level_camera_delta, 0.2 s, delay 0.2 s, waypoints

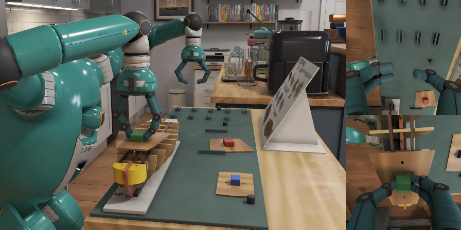R -81 237 843, 0 100 0, 99 0 -16, 25, tips 0 -21 145, 12 21 146, -12 21 146. L 76 220 1471, 0 100 -1, 99 0 -16, 35, tips 0 27 129, 12 -26 131, -12 -25 131. Base. Camera 384, 0 23 97, 100 0 0

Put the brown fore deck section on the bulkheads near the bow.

R500503499500500500485t500512496i500489496m500490497 L500500500500500500501t500500500i500500500m500501500 B500500500
